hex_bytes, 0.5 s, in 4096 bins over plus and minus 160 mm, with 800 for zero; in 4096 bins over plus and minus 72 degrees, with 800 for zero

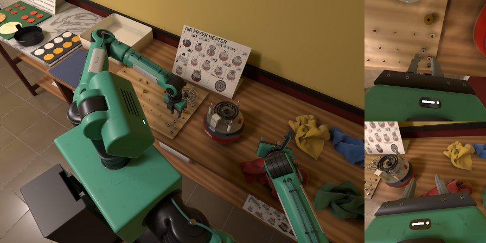R 357 786 466, 23 59 77, 96 0 -29, 52. L -25 950 728, 0 100 0, 78 0 -62, 32. Base. Camera 1887, 1 81 58, 100 -1 0

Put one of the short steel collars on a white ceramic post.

8008048048008008008727F07C89147F87FE7EDB49800800800
